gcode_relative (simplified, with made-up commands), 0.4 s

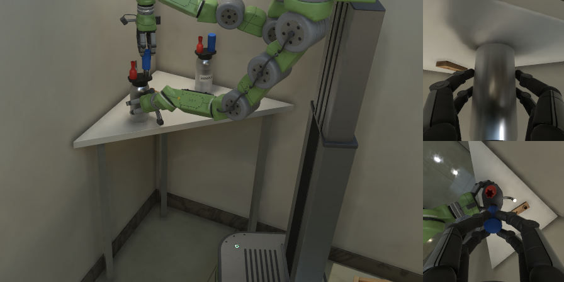R 549 -258 1110, 0 0 -100, 30 -95 0, 6, tips 19 -11 145, 18 11 145, -18 12 145, -18 -13 146. L 572 -248 885, 49 -69 -54, 82 58 0, 67, tips 18 43 146, 18 -40 147, -18 -40 147, -18 43 147. Base. Camera 359 1517 1942, -3 -82 -57, -100 0 6

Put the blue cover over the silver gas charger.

T1 G91 G1 X1.6 Y0.0 Z-5.4 A0.0 B0.0 C0.0 S0.0
T1 M100 (thumb) 0.8 1.7 -0.1
T1 M100 (index) 0.0 -3.7 -1.2
T1 M100 (middle) 0.0 -2.8 -2.0
T1 M100 (ring) 0.0 3.1 -2.2
T2 G91 G1 X0.0 Y0.0 Z0.0 A0.0 B0.0 C0.0 S51.9
